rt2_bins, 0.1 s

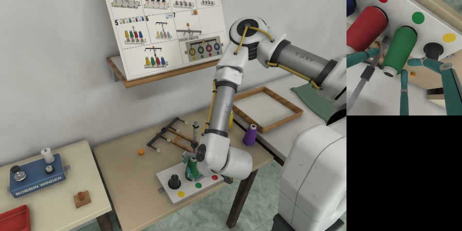R 389 81 100, 67 2 -75, -1 100 2, 48, tips 0 -60 199, 13 7 199, -13 8 199. Camera -61 409 787, 68 -38 -63, -48 -88 2

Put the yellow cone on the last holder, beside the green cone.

0 126 128 130 128 128 128 185 128 128 128 128 128 128 128 128 128
